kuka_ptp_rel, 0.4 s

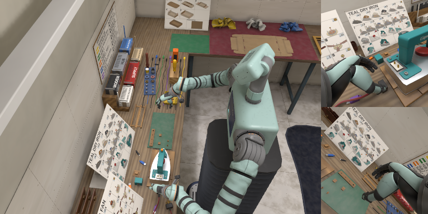R joints 16 41 -19 130 61 -111 77, 403 -230 269, 0 0 -100, 100 2 0, 52, tips 13 7 105, 20 72 105, 5 72 106. L joints 24 55 -66 100 18 -28 98, 394 187 76, -1 -47 -88, -100 1 0, 46, tips 13 -10 105, 20 -68 105, 5 -69 105. Torso joints 400. Base. Camera 292 877 1487, 8 -67 -74, -99 -11 -1

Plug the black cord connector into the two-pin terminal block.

L: PTP_REL {A1 -0.16, A2 -0.39, A3 0.03, A4 -0.67, A5 -0.32, A6 0.43, A7 -0.20}
L: GRIP(46.5)
